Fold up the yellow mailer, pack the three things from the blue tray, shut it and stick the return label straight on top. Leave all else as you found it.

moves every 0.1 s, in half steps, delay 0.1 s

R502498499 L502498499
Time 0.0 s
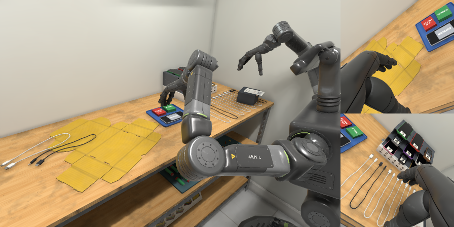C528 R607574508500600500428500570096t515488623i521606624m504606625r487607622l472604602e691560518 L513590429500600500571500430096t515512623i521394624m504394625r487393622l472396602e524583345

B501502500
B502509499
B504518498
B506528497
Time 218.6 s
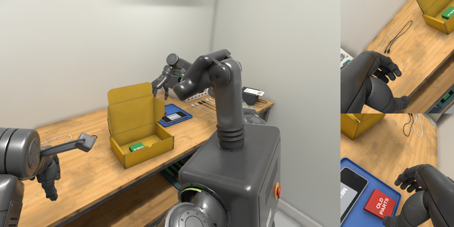C528 R491619511500600500420500439064t515507624i521586625m504586625r487587622l473589609e564586479 L440593332497600507541508409040t515481625i521426625m504425626r487425622l473423609e460591243

R500564500
R502562499
R502550499
R502536499
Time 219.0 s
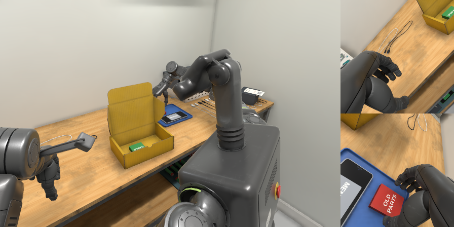C528 R491629511500600500420500440064t515507624i521586625m504586625r487587622l473589609e566591480 L440593332497600507541508409040t515481625i521426625m504425626r487425622l473423609e460591243

R502526499
R501526497
R502516499
hold
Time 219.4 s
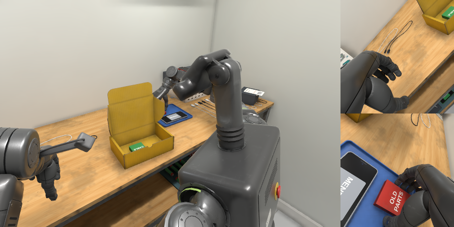C528 R491636511500600500420500440064t515507624i521586625m504586625r487587622l473589609e567594480 L440593332497600507541508409040t515481625i521426625m504425626r487425622l473423609e460591243

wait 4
R501498497
R500498496
hold
hold
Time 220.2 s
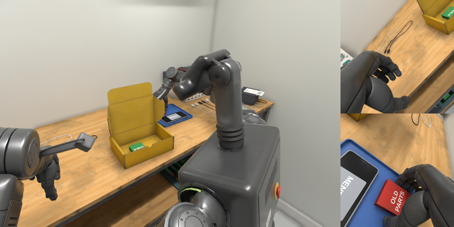C528 R491637511500600500420500440064t515507624i521586625m504586625r487587622l473589609e567595480 L440593332497600507541508409040t515481625i521426625m504425626r487425622l473423609e460591243

hold
Rt500503500i500497500m500497500r500498500l500499500
Rt500505500i500495500m500495500r500495500l500497500
Rt500505500i500495500m500495500l500497500
Rt500505500i500495500m500495500r500495500l500496500
Rt500504500i500495500m500495500r500495500l500496500
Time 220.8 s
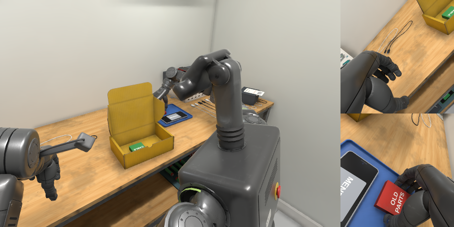C528 R491637510500600500420500440056t515511624i521582625m504582625r487583622l473586609e567595480 L440593332497600507541508409040t515481625i521426625m504425626r487425622l473423609e460591243

Rt500499500i500499500m499500500r500494500l500496500
Rt500505500i500499500m500501500l500495500
Rt500510500i500497500m500499500r500499500
Rr501498499
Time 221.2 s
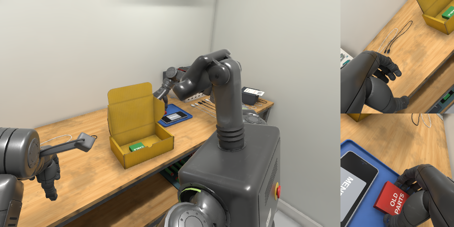C528 R491637510500600500420500440054t515511624i521580625m504580625r487578622l473581609e567595480 L440593332497600507541508409040t515481625i521426625m504425626r487425622l473423609e460591243

Rt500509499i500495499m500497499l500498500
Ri500494499
Rr500498500
Rm500498500
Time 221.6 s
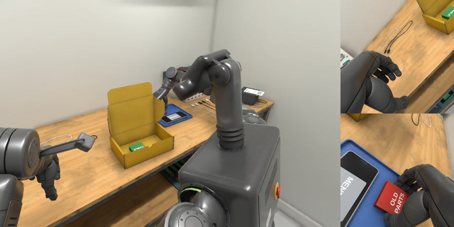C528 R491637510500600500420500440052t516512624i521579625m504579625r487579622l473577609e567595480 L440593332497600507541508409040t515481625i521426625m504425626r487425622l473423609e460591243

hold
R502494499
R502490499
R502484499
R502478499e496486500
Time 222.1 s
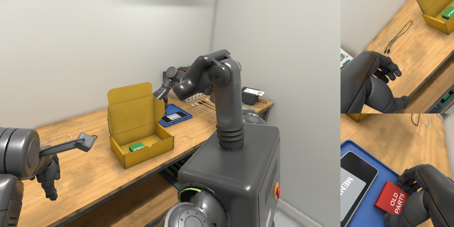C528 R491636510500600500420500440052t516512624i521579625m504579625r487579622l473577609e567595480 L440593332497600507541508409040t515481625i521426625m504425626r487425622l473423609e460591243

R502464499e496480500
R501442497e492472498
R509422488500510500500
R525408467500526500500
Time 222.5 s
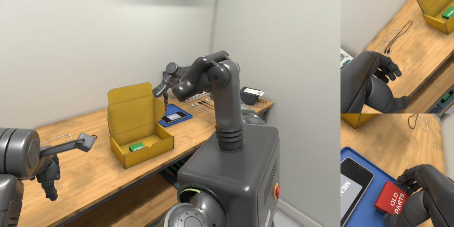C528 R491629510500600500420500440052t516512624i521579625m504579625r487579622l473577609e567591480 L440593332497600507541508409040t515481625i521426625m504425626r487425622l473423609e460592243

R542408448500538500500
R545408437498542501500
R542412432498544501500
R537418428500544500500
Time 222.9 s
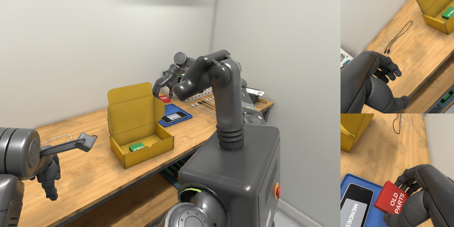C528 R497613502500600500409500458052t516512624i521579625m504579625r487579622l473577609e581587479 L440593332497600507541508409040t515481625i521426625m504425626r487425622l473423609e460592243

R534422418500544500500e565482485 Le497500502
R531426410500544500500
R528432405498544501500
R524440401497544499500
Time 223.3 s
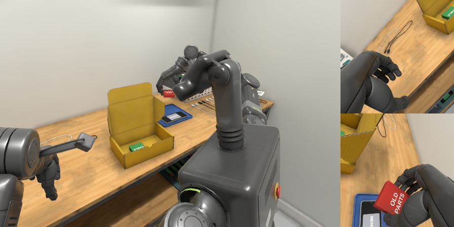C528 R504597485500600501401500489052t516512624i521579625m504579625r487579622l473577609e594584477 L440593332497600507541508409040t515481625i521426625m504425626r487425622l473423609e460592243

R518450395497544499500
R512460389499544498500
R506470386500544500500
R499482383498544501500e473450493
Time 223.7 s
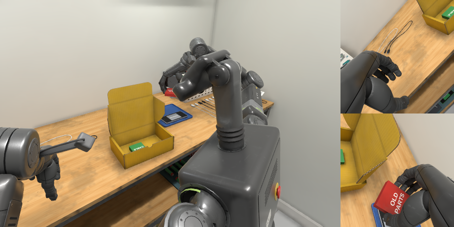C528 R507588465500600501402500518052t516512624i521579625m504579625r487579622l473577609e597580475 L440593332497600507541508409040t515481625i521426625m504425626r487425622l473423609e460592243

R491498385498544501500
R482514385498544501500
R474530395498544501500
R466548404497544499500
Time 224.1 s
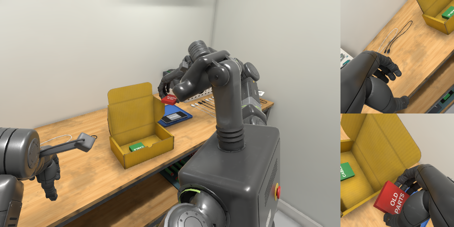C528 R504589444500600501411499545052t516512624i521579625m504579625r487579622l473577609e590570474 L440593332497600507541508409040t515481625i521426625m504425626r487425622l473423609e460592243

R458566423497544499500
R451580443498544501500e391454475
R447590468498544501500
R448596493498544501500
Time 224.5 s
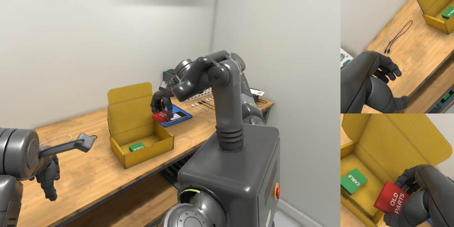C528 R496602430500600500427500569052t516512624i521579625m504579625r487579622l473577609e571560471 L440593331497600507541508409040t515481625i521426625m504425626r487425622l473423609e460592243

R456598512498536501500
R470596520
R485592518e470538508
R495592512
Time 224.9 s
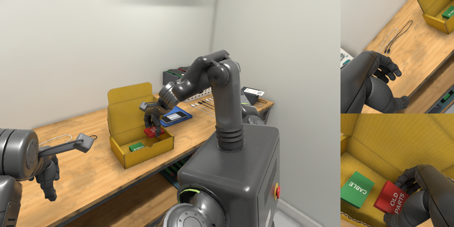C528 R488621431500600500442500582052t516512624i521579625m504579625r487579622l473577609e555562470 L439593331497600507541508409040t515481625i521426625m504425626r487425622l473423609e460592243

R499580505500500500500
R501560502
R501534502
R503518501t499509499i500496500
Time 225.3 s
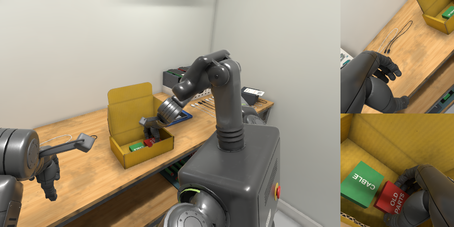C528 R487635433500600500442500582052t516512624i521579625m504579625r487579622l473577609e551569472 L440593331497600507541508409040t515481625i521426625m504425626r487425622l473423609e460592243

R503508501
hold
R503500501
hold
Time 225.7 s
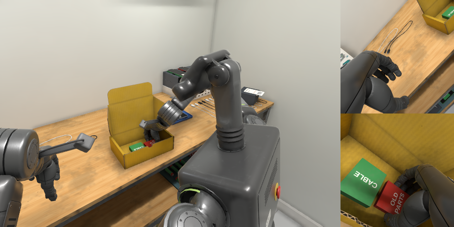C528 R487637433500600500442500582052t515513624i521579625m504580625r487579622l473577609e551571472 L440593331497600507541508409040t515481625i521426625m504425626r487425622l473423609e460592243

hold
hold
hold
R504498502
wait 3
Rt499507500i500496500
Rt500502500i500499500m500499500r500499500
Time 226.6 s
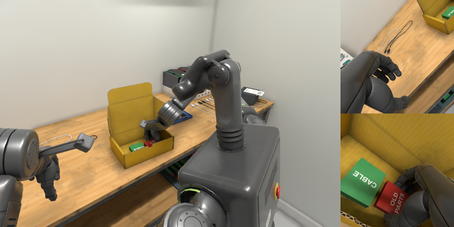C528 R487637433500600500442500582052t515513624i521579625m504580625r487579622l473577609e551571472 L440593331497600507541508409040t515481625i521426625m504425626r487425622l473423609e460592243

Rt500499500i500501500m500501500r500501500l500501500
Rt500499500i500502500m500502500r500502500l500502500
Rt500499500i500502500m500503500r500503500l500503500
Rt500498500i500503500m500503500r500503500l500503500
Rt500495500i500506500m500505500r500507500l500507500
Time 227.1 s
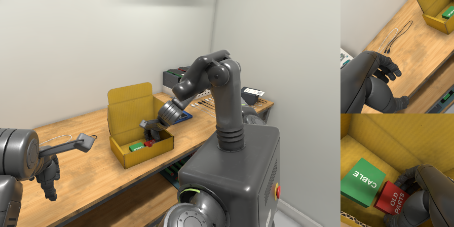C528 R487637433500600500442500582056t515510624i521581625m504582625r487581622l473579610e551571472 L440593331497600507541508409040t515481625i521426625m504425626r487425622l473423609e460592243

Rt500495500i500506500m500506500r500507500l500507500
hold
hold
Rl500501500
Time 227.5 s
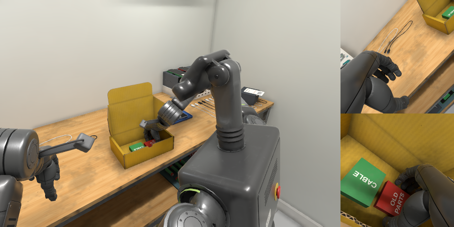C528 R487637433500600500442500582066t515506624i521587625m504588625r487588622l473587609e551571472 L440593331497600507541508409040t515481625i521426625m504425626r487425622l473423609e460592243

Rl500502500
R503496501
R503486501l500502499
R503468501
R503442498e517466493
R507422496
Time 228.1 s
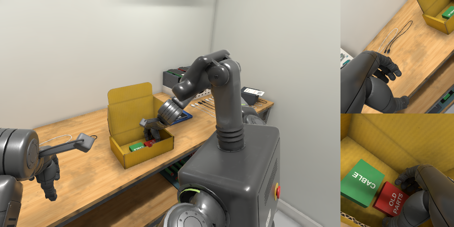C528 R487635433500600500442500582068t515505624i521588625m504588625r487589622l473588610e552570472 L440593331497600507541508409040t515481625i521426625m504425626r487425622l473423609e460592243

R508410491
R514408488t500497500i500503500m500503500r500503500l499506498
R523402487t500493500i500508500m500508500r500508500l499510496
R532396491t500493500e539454484
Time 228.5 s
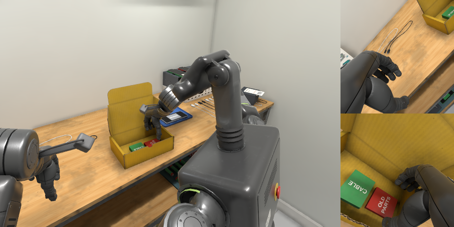C528 R488619431500600500442500582069t515505624i521588626m504589625r487589622l473588610e556562470 L440593331497600507541508409040t515481625i521426625m504425626r487425622l473423609e460592243

R539392503
R540394516
R540402537
R539412556
